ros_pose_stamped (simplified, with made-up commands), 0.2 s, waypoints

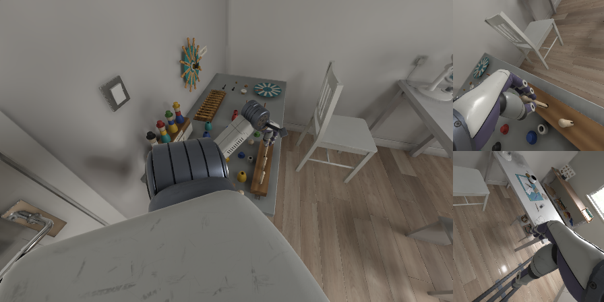R 622 67 1240, 0 0 -100, 100 0 0, 96, tips 15 -12 123, 21 106 124, 4 106 125, -13 107 122, -28 104 102. L 416 502 907, -1 -1 -100, -91 -42 1, 3, tips 16 -37 124, 24 -54 125, 6 -56 125, -10 -43 56, -22 -42 50. Base. Head 71 48. Camera 77 74 1435, 22 63 -75, 94 -33 0
right_pose: {position: {x: 0.6218, y: 0.0665, z: 1.2401}, orientation: {x: 0.707, y: 0.707, z: 0.000, w: 0.000}}
right_gripper: {position: 0.0960}
right_thumb: {thumb_x: 0.0149, thumb_y: -0.0120, thumb_z: 0.1231}
right_index: {index_x: 0.0211, index_y: 0.1056, index_z: 0.1242}
right_middle: {middle_x: 0.0039, middle_y: 0.1063, middle_z: 0.1253}
right_ring: {ring_x: -0.0125, ring_y: 0.1067, ring_z: 0.1216}
right_little: {little_x: -0.0281, little_y: 0.1044, little_z: 0.1022}
left_pose: {position: {x: 0.4161, y: 0.5016, z: 0.9068}, orientation: {x: 0.841, y: -0.541, z: -0.001, w: 0.004}}
left_gripper: {position: 0.0026}
left_thumb: {thumb_x: 0.0156, thumb_y: -0.0374, thumb_z: 0.1240}
left_index: {index_x: 0.0239, index_y: -0.0537, index_z: 0.1250}
left_middle: {middle_x: 0.0063, middle_y: -0.0564, middle_z: 0.1252}
left_ring: {ring_x: -0.0104, ring_y: -0.0426, ring_z: 0.0559}
left_little: {little_x: -0.0220, little_y: -0.0420, little_z: 0.0505}
base: {forward: 0.0000, left: 0.0000, turn_left: 0.000}
head: {pan: 1.231, tilt: 0.842}

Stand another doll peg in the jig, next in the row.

right_pose: {position: {x: 0.6214, y: 0.0665, z: 1.2402}, orientation: {x: 0.707, y: 0.707, z: 0.000, w: 0.000}}
left_pose: {position: {x: 0.4195, y: 0.5022, z: 0.9052}, orientation: {x: 0.841, y: -0.541, z: 0.001, w: 0.002}}
left_gripper: {position: 0.0000}
left_thumb: {thumb_x: 0.0163, thumb_y: -0.0483, thumb_z: 0.1204}
left_index: {index_x: 0.0219, index_y: -0.0480, index_z: 0.1225}
left_middle: {middle_x: 0.0059, middle_y: -0.0495, middle_z: 0.1221}
left_ring: {ring_x: -0.0106, ring_y: -0.0428, ring_z: 0.0557}
left_little: {little_x: -0.0216, little_y: -0.0420, little_z: 0.0504}
base: {forward: 0.0002, left: -0.0001, turn_left: 0.000}
